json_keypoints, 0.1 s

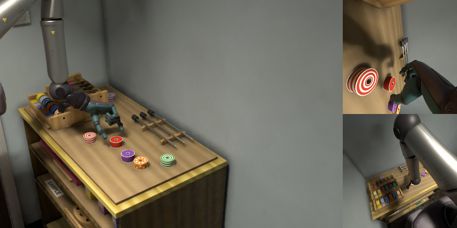R 480 -104 60, 13 -67 -73, 98 20 -1, 43, tips 16 7 125, 15 86 126, 6 44 74, -10 40 66, -21 39 59. Base. Camera -114 -1224 784, 54 70 -46, 79 -61 0
{"arm": {"points": [464.5, -23.6, 147.4, 449.1, -110.2, 59.9, 511.1, -97.3, 59.1], "thumb": [15.6, 6.7, 124.7], "index": [15.4, 86.3, 125.8], "middle": [6.4, 43.6, 74.2], "ring": [-9.5, 40.4, 65.6], "little": [-21.4, 39.4, 59.5]}, "base": [0.0, 0.0, 0.000]}

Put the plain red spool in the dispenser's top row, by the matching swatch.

{"arm": {"points": [467.1, -15.2, 127.4, 448.8, -114.9, 55.8, 511.5, -103.4, 52.2], "thumb": [15.6, 6.8, 124.7], "index": [15.4, 86.1, 125.8], "middle": [5.7, 43.7, 74.1], "ring": [-9.5, 40.5, 65.5], "little": [-21.2, 39.5, 59.5]}, "base": [0.0, -0.1, 0.000]}
